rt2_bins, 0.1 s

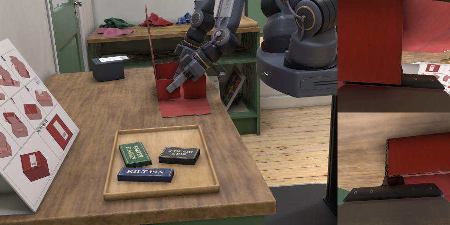R 468 -117 23, 48 0 -88, 0 100 0, 10. L 499 118 45, 78 0 -62, 0 100 0, 2. Base. Camera 541 1457 407, -2 -95 -31, -100 4 -6

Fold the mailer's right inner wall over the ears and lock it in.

0 128 128 128 128 128 128 233 128 128 128 128 128 128 255 128 128 128
